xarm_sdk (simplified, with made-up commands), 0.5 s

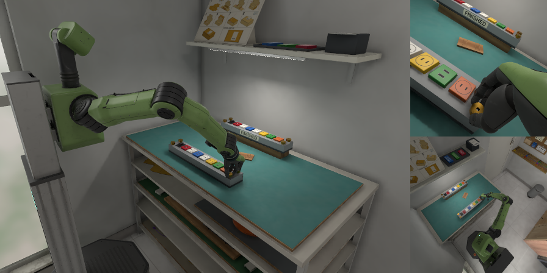R 515 -426 894, -4 17 -98, 98 21 0, 15, tips 14 31 124, 24 60 125, 5 63 125, -10 43 56. Base. Camera -176 -1115 1483, 58 72 -40, 78 -62 1
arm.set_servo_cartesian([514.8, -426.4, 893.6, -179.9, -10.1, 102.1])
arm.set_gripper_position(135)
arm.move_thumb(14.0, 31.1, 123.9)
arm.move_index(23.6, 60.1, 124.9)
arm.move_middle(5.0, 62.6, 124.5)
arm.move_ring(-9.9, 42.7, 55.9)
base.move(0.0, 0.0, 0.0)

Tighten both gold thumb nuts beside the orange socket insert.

arm.set_servo_cartesian([515.8, -428.4, 894.5, -178.1, -16.6, 92.0])
arm.set_gripper_position(2)
arm.move_thumb(19.4, 67.5, 106.5)
arm.move_index(20.6, 43.6, 117.7)
arm.move_middle(5.4, 44.1, 115.6)
arm.move_ring(-9.9, 42.6, 55.8)
base.move(0.1, 0.0, 0.0)
